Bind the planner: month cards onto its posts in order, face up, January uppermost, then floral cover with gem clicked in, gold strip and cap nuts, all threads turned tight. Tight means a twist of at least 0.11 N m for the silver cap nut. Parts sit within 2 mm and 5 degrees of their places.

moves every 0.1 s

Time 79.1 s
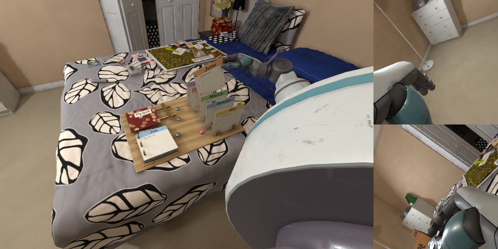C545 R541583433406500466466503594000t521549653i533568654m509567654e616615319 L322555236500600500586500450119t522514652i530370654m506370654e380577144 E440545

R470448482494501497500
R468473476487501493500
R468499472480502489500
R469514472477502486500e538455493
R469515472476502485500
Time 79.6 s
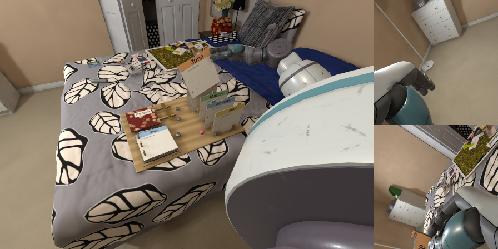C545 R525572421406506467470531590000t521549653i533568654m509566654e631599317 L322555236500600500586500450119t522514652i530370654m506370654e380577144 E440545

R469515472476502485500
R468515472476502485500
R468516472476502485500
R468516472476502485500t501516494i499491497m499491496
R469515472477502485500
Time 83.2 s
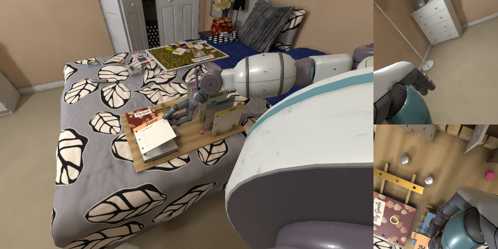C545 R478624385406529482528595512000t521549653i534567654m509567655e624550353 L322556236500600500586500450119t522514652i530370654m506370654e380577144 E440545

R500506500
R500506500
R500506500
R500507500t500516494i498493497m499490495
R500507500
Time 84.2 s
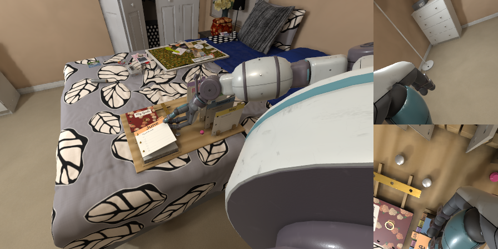C545 R478630385406529482528595511000t521549653i533567654m509567655e622550354 L322556236500600500586500450119t522514652i530370654m506370654e380577144 E440545

hold
Rt500508498i499496499m500495498
Rt500499500i500499500m500499500
Ri500501500m500501500
hold
Rt500500499i500502500m500501500
Ri500502500m500501500
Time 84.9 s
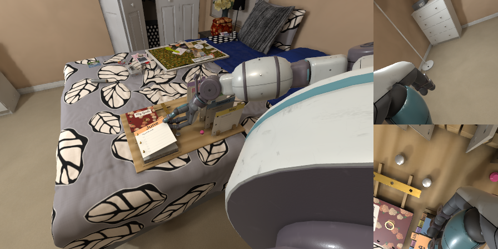C545 R478630385406529482528595511001t521547653i533568654m509569655e622550354 L322556236500600500586500450119t522514652i530370654m506370654e380577144 E440545

Rt500497500i500504500m500503500
Rt500497500i500502500m500504499
Rt500498500m500503499
Rm500501500
R500501500500498499500m500499500
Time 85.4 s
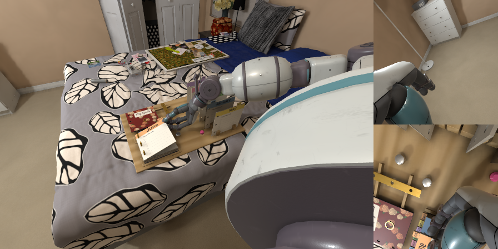C545 R478630385406529482528595511007t521544652i533571654m509573654e622550354 L322556236500600500586500450119t522514652i530370654m506370654e380577144 E440545

R500503501500495497500
R500504502500492494500
R499506502500490492500
R499506502500489491500
R499507502500489491500
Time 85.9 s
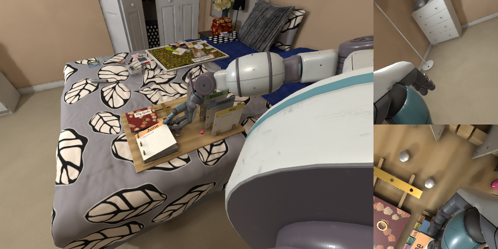C545 R478632385413539470535592516007t521544652i533571654m509572654e617548359 L322556236500600500586500450119t522514652i530370654m506370654e380577144 E440545

R501506503501491491500
R503506503502494490500
R506501504504497491500
R508493504506499493500
R510477503509498499500
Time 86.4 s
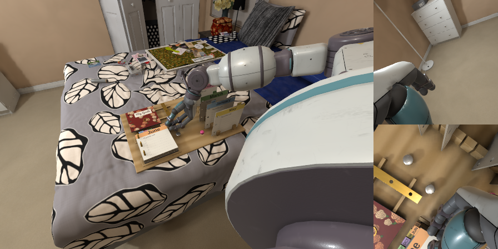C545 R481634387423553464547585524006t521544652i533571654m509572654e612546363 L322556236500600500586500450119t522514652i530370654m506370654e380577144 E440545

R511459503512497506500t500499501i500501500m500502500e529507476
R516446504515496511500
R524441504518494515500i500502500
R532443505520493517500e551525440
R540452505521493518500e551526431
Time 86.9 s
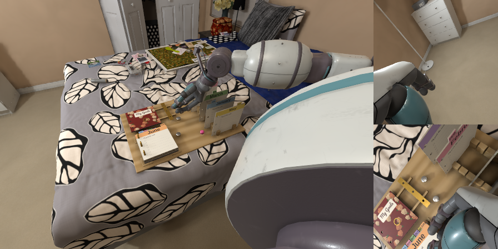C545 R490608389416547472529581551009t521543653i533573654m509573654e633554343 L322555236500600500586500450119t522514652i530370654m506370654e380577144 E440545

R546460505521493518500
R551466505521493519500
R556472507521493519500
R563481508521493519500
R568490509520493518500
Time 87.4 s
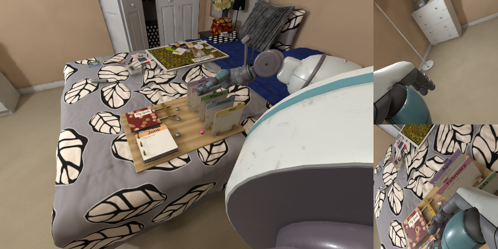C545 R513592392408532475501563577009t521543653i533573654m509574654e650573304 L322556236500600500586500450119t522514652i530370654m506370654e380577144 E440545

R571497510518494517500
R571502511517494516500
R571504511517494515500
R570506511517494515500
R570508511518494516500
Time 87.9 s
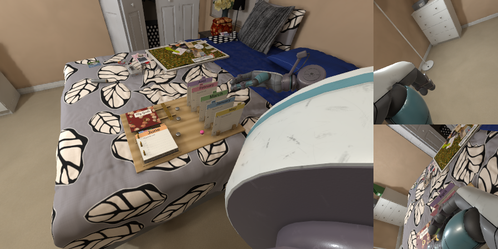C545 R553591397405513473478529593009t521543653i533573654m509574654e641604280 L322555236500600500586500450119t522514652i530370654m506370654e380577144 E440545

R560522509517494515500
R542543505515495513500
R521556502512496511500
R504558500508497508500
R495548499505497504500
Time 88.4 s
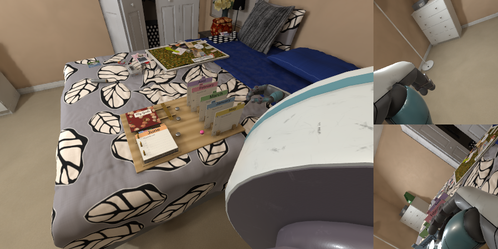C545 R571611399405500468468500595009t521543653i533573654m509574654e622626280 L322555236500600500586500450119t522514652i530370654m506370654e380577144 E440545

R495534498503498502500
R497520499502499501500
hold
hold
hold
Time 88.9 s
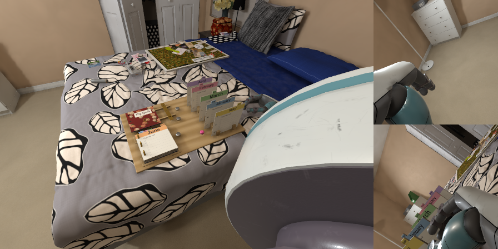C545 R570620399406499466466496594009t521543653i533573654m509574654e617630281 L322555236500600500586500450119t522514652i530370654m506370654e380577144 E440545

hold
R493499497
R486499493
R484499491
R486500492t500502500m500498500
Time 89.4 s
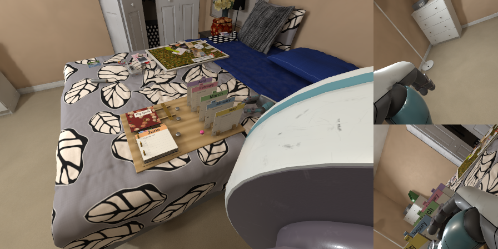C545 R565620397406499466466496594009t521543653i533573654m509574654e616631278 L322556236500600500586500450119t522514652i530370654m506370654e380577144 E440545

R491500496t500506500i501497501m500495500
R495500499m500495500
Rt500505500i500496500m500495500
Rt500504500i500494500m500495500
Rt500503499i499498499m500498499
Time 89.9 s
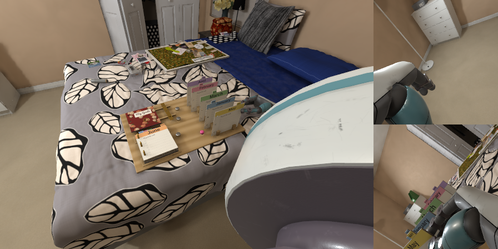C545 R563620396406499466466496594001t521548654i534569655m509568655e615632277 L322555236500600500586500450119t522514652i530370654m506370654e380577144 E440545

Rt501510496i499495498m499496497
Rt502518493i498493497m499493496
R500498500t502519493i498492497m499492496
R501491500m499491496
R502481500i498492497
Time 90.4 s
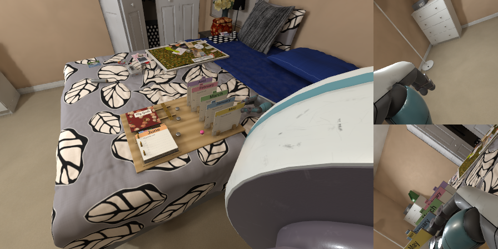C545 R563619396406499466466497594000t521550653i533568655m509568654e616631277 L322555236500600500586500450119t522514652i530370654m506370654e380577144 E440545

R502469500
R501457500
R500444500e518484506
R498435499e520481507
R490431495e519481507
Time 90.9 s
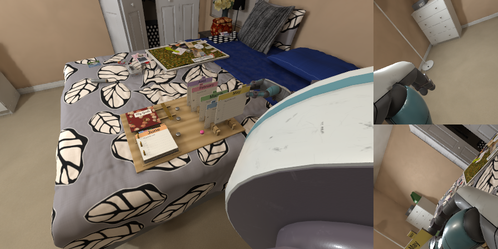C545 R563595395406500466466497594000t521550653i533568655m509568654e623625279 L322555236500600500586500450119t522514652i530370654m506370654e380577144 E440545

R480436492499500500500e518481506
R467457492491501496500
R456481495483502491500
R451502497477502487500
R451511498475502485500
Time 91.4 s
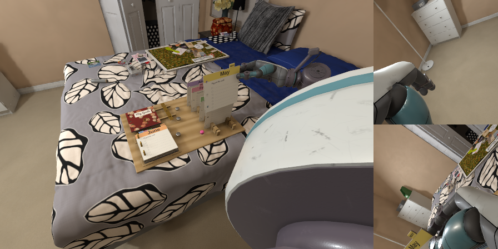C545 R548576393406503467467514593000t521550653i533568655m509568654e638608282 L322555236500600500586500450119t522514652i530370654m506370654e380577144 E440545

R452515499475503485500
R452516499475503485500
R452516499475503484500
R451515500475503484500e512429556
R451515500475502484500e501433563
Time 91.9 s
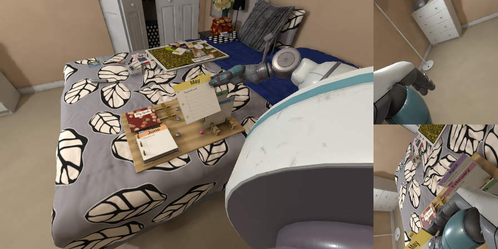C545 R521585392407514466482564575000t521550653i533568654m509568654e650575302 L322555236500600500586500450119t522514652i530370654m506370654e380577144 E440545

R451516500475502484500
R452516501476503484500
R451517500476503484500
R451525496476502485500
R451536493477502486500e457473563
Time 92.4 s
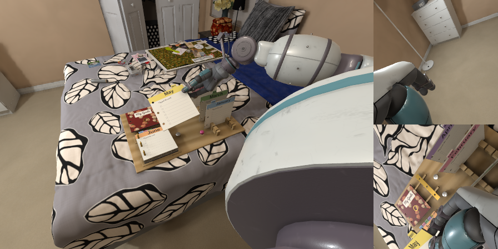C545 R499593391410522461503590544000t521550653i533568654m509568654e638553336 L322556236500600500586500450119t522514652i530370654m506370654e380577144 E440545

R455547489481502488500e458478554
R462551487485502490500
R472547487489501492500
R481539490493501495500
R489530494e484503513
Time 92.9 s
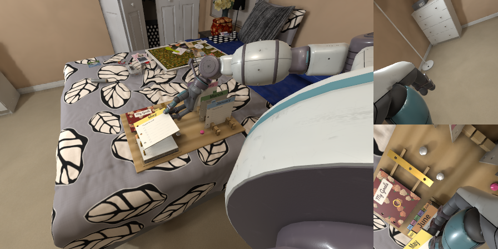C545 R478618385414525456521597515000t521550653i533568654m509568654e620546357 L322555236500600500586500450119t522514652i530370654m506370654e380577144 E440545

R495522497499500499500e491505507
R499511499
hold
hold
hold
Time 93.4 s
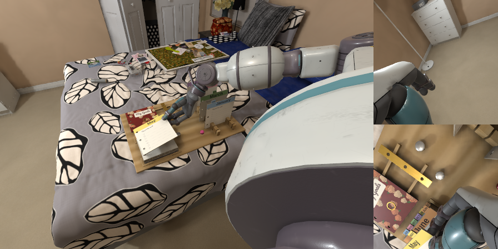C545 R477624384414526456522597514000t521550653i533568654m509568654e617547359 L322555236500600500586500450119t522514652i530370654m506370654e380577144 E440545

R499501500500502499500
R499502501501504499500
R499503500
R500505500
R500506500
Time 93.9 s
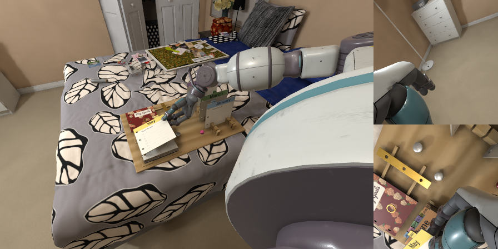C545 R476625385413527459523596514000t521550653i533568654m509568654e617547359 L322555236500600500586500450119t522514652i530370654m506370654e380577144 E440545

R500507500
R500507500
R500507500
R500507500
R500506500
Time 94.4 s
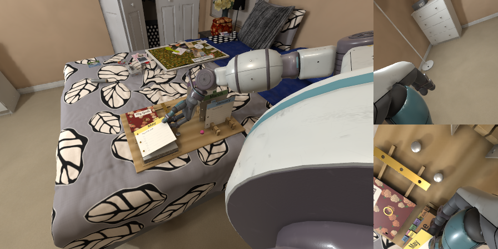C545 R476628385413527459523596514000t521550653i533568654m509568654e616547360 L322555236500600500586500450119t522514652i530370654m506370654e380577144 E440545

R500504500
hold
R500500500t501517494i499492497
hold
Rt501513495i499494498m499494497
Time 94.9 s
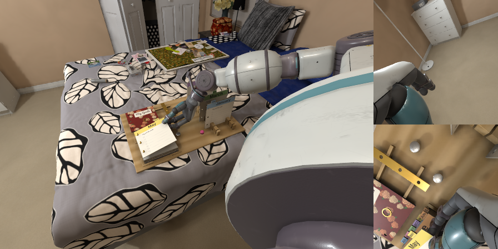C545 R476630385413527459523596514000t521550653i533568654m509568654e616547360 L322555236500600500586500450119t522514652i530370654m506370654e380577144 E440545

Rt500505498i500498499m500498499
Rt500499500i500501500m500501500
hold
Ri499501500m500501500
Rt500499500i499501500m500501500
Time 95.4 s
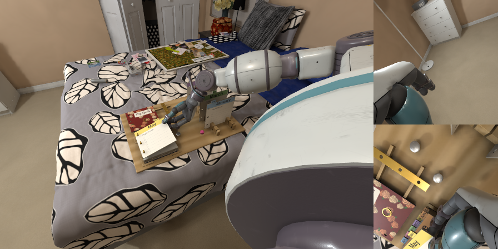C545 R476630385413527459523596514001t521548653i533570655m509569655e616547360 L322555236500600500586500450119t522514652i530370654m506370654e380577144 E440545

Rt500497500i499503500m500503500
Rt500496500i500504500m500504500
Rt500497500i500503500m500503500
Rm500501500
hold
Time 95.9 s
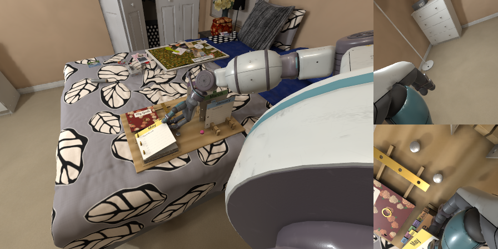C545 R476630385413527459523596514009t520544653i532574655m509573655e616547360 L322555236500600500586500450119t522514652i530370654m506370654e380577144 E440545

R501502501501501496500
R502504501502501492500
R502506501503500489500
R502507501504500488500i500499500
R504506502505500487500
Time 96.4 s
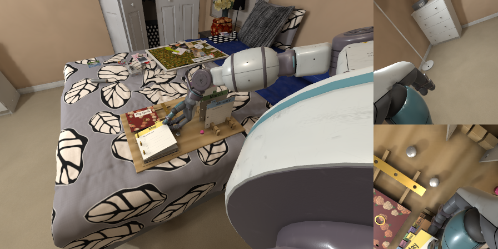C545 R478632385417540461536592517009t520544653i532574655m509573655e613545363 L322555236500600500586500450119t522514652i530370654m506370654e380577144 E440545

R506505503505500488500
R507499504505499491500
R508491504506499494500e505503496
R510473504508499499500e517509486
R511455504509498505500t501499500i501500500e527511477
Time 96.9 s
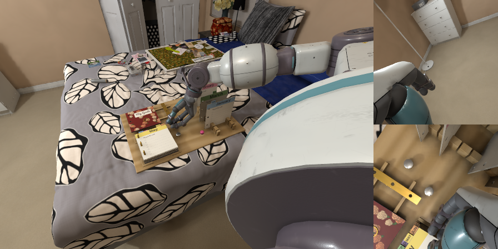C545 R482630387424554465547584527008t520544653i532573655m509573655e615546361 L322556236500600500586500450119t522514652i530370654m506370654e380577144 E440545

R516444510512496509500
R521440516514495512500
R527444526517494515500
R532451534518493517500e536522456
R537460542519493518500e531523457
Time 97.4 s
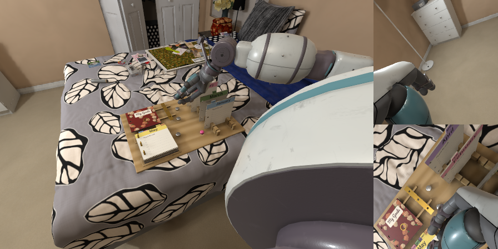C545 R493601398416546472526581552009t521543653i533573655m509573655e633555343 L322556236500600500586500450119t522514652i530370654m506370654e380577144 E440545

R540466546520494518500e524527460
R543477550520494517500e517532465
R546487552519494517500e509537471
R547496554518494516500
R548501555518495516500
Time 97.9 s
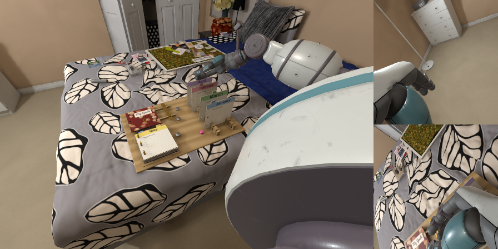C545 R514590423408529474498562578009t521543653i533573655m509573655e639572327 L322556236500600500586500450119t522514652i530370654m506370654e380577144 E440545

R547503555518495516500
R546504554517496516500
R543507551517496515500
R540510548517496514500
R530523538516495513500
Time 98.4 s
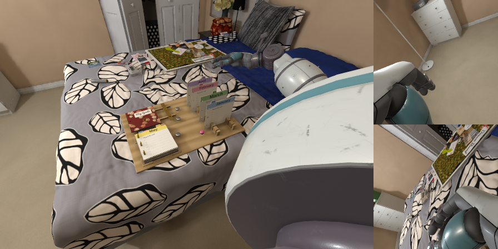C545 R537592449405512472477532592009t521543653i533573655m509573655e625596330 L322556236500600500586500450119t522514652i530370654m506370654e380577144 E440545

R518539526516495513500
R507551514514496512500e457536511
R498553505512497510500e461532507
R494548499509498507500e468526504
R494536498507498505500e475518503
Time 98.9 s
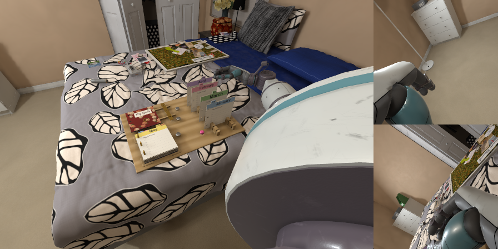C545 R541614456406501467467505594009t521543653i533573655m509573655e604613336 L322556236500600500586500450119t522514652i530370654m506370654e380577144 E440545

R497522499504499503500
R499509499
R500503499
hold
hold
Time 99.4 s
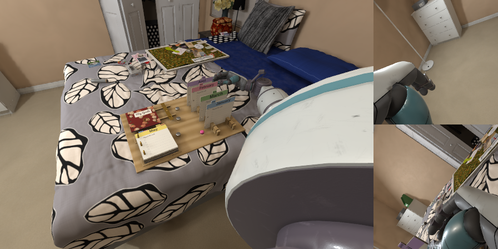C545 R540620456406499466466501594009t521543653i533573655m509573655e600615337 L322555236500600500586500450119t522514652i530370654m506370654e380577144 E440545

R494499496
R488499493501500500500
R485500491
R487499493t500502500i500498500m500498500
R491499496t500505500i500495500m500495500
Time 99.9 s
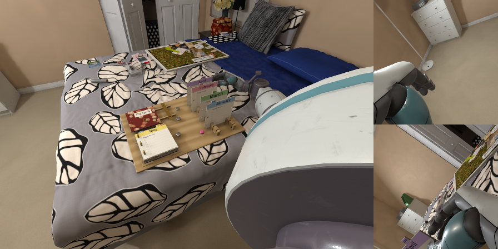C545 R535620453406500466466500594009t521543653i533573655m509573655e600618334 L322555236500600500586500450119t522514652i530370654m506370654e380577144 E440545

R496500499m500495500
R498501500t500505500i500495500m500495500
Rt500502500i500495500m500495500
Rt500506498i499497499m500497498
Rt501513495i499495497m499495496
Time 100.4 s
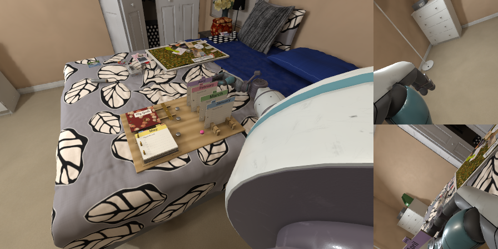C545 R534620452406500466466500594000t521547654i534567655m509567655e599619333 L322555236500600500586500450119t522514652i530370654m506370654e380577144 E440545

R500500500t502520492i498493496m499493495
R500498500t502518493
R501491500i498491497m499492496
R502482500t502516494
R502470501
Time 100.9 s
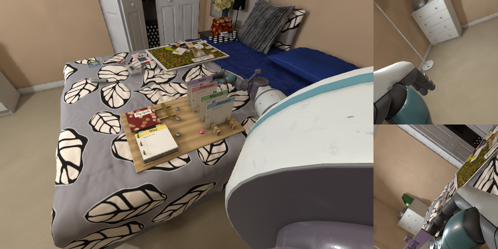C545 R534616452406500466466500594000t521549652i533567655m508567654e601618333 L322555236500600500586500450119t522514652i530370654m506370654e380577144 E440545

R502459501e514487502
R501446500e518482503
R498437499e518481504
R490434495e516482504
R482435491499500500500e516483503
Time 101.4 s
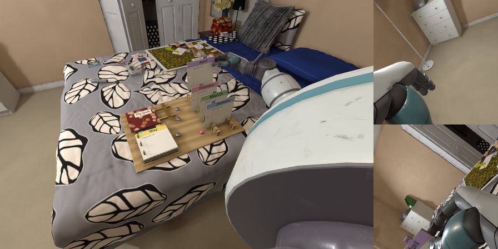C545 R533589452406500466466500594000t521549652i533567655m508567654e609610335 L322556236500600500586500450119t522514652i530370654m506370654e380577144 E440545

R475440484497500499500e519481500
R472449478493501497500e522481497
R472474469486502493500e523486489
R475499462480502489500e528484483
R476513459476503487500
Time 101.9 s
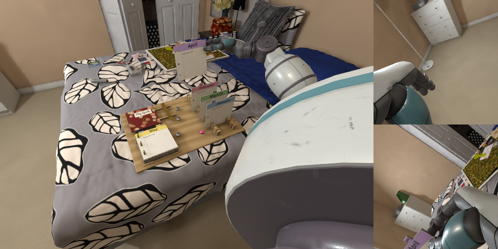C545 R521570441406503467468516593000t521549652i533567655m508567654e621601331 L322555236500600500586500450119t522514652i530370654m506370654e380577144 E440545

R477515459476503486500
R476516459476502485500
R476515460476502485500
R475515460475502485500
R476515460475502486500e512459510
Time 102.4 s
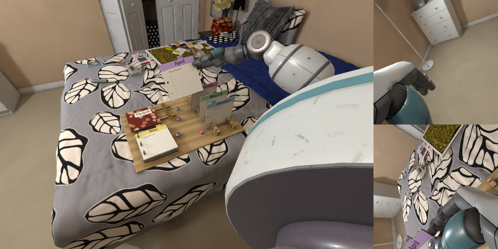C545 R507579418406514468484564575000t521549652i533567655m508567654e635581328 L322556236500600500586500450119t522514652i530370654m506370654e380577144 E440545

R476515460476502486500
R476515460476502485500
R474517461476502485500
R473523462476502485500
R470536466478502487500e483475530
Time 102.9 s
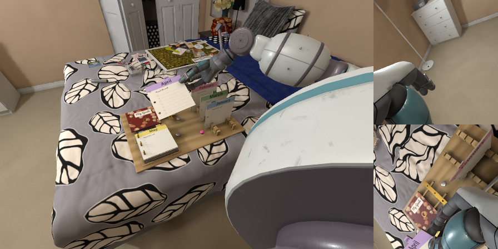C545 R496587399409522465504589545000t521549652i533567655m508567654e635564337 L322555236500600500586500450119t522514652i530370654m506370654e380577144 E440545

R468547471480501488500e479476533
R468554478484501490500e475479534
R471555485488501492500e473481533
R478548489492501495500
R485539493494500497500
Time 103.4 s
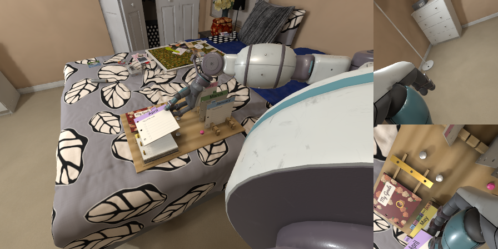C545 R479614386412526459522596516000t521549652i533567655m508567654e623554353 L322556236500600500586500450119t522514652i530370654m506370654e380577144 E440545

R491528496497500498500
R495521498
R499512499
R500504500
hold
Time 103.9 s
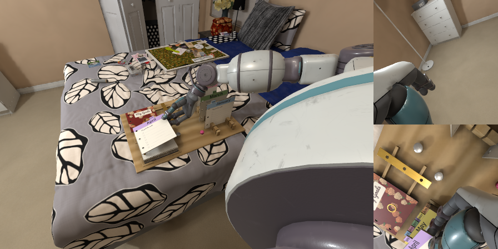C545 R477624385413526459523596513000t521549652i533567655m508567654e619553357 L322556236500600500586500450119t522514652i530370654m506370654e380577144 E440545

hold
R500501499499501499500t501516494i498490496m500493497
R500503499499501498500
R500505499
R500506500
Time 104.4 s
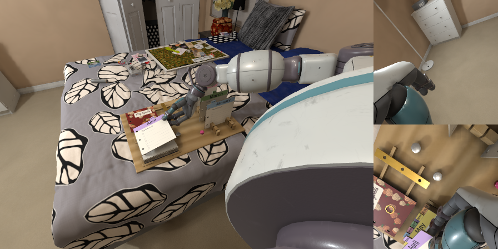C545 R477625385413528459525596512000t521549653i533566654m509568654e618553357 L322556236500600500586500450119t522514652i530370654m506370654e380577144 E440545

R500506500
R500506500
R500507500
R500507500
R500507500
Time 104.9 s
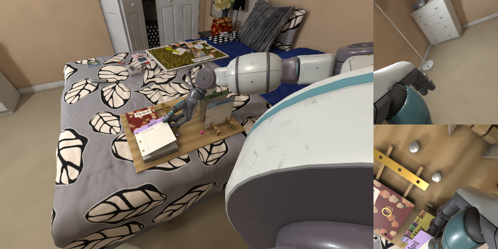C545 R477628384413528459525596512000t521549653i533567654m509568654e618552358 L322556236500600500586500450119t522514652i530370654m506370654e380577144 E440545

R500506500
R500504500
hold
hold
hold
Rt501508497i499495498m500496498
